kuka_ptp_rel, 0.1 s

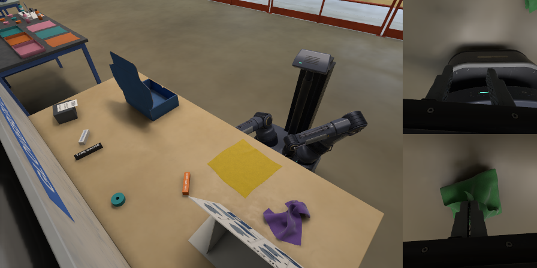R joints 8 78 -6 75 -33 28 12, 527 -221 110, 0 0 -100, 14 -99 0, 2. L joints -1 14 32 113 -26 69 40, 345 104 535, 0 0 -100, -10 -99 0, 47. Torso joints 10. Base. Camera 1261 310 1675, -52 -49 -70, -64 77 -6

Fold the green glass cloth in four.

R: PTP_REL {A1 -1.44, A2 -2.30, A3 -1.41, A4 4.29, A5 0.50, A6 -1.59, A7 2.40}
R: GRIP(0.0)
